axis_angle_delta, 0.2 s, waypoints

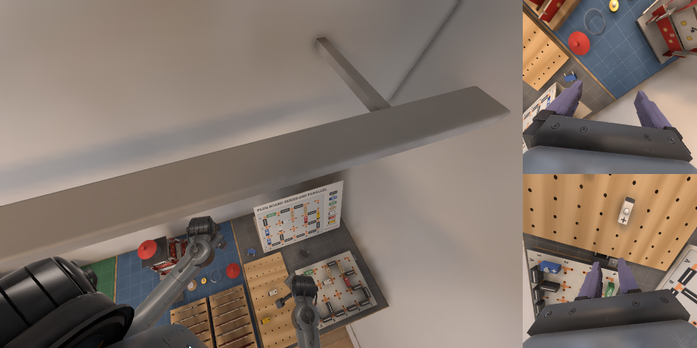R 274 -89 86, 0 0 -100, 22 98 0, 30. L 240 280 188, 0 0 -100, 0 100 0, 94. Base. Camera 216 35 1020, 42 26 -87, 54 -84 0

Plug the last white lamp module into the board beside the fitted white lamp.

right position: -3.8 3.4 -0.1; rotation: 0.00 0.00 -1.00 16.5
left position: 0.0 0.0 0.0
base: 0.0 0.0 0.0
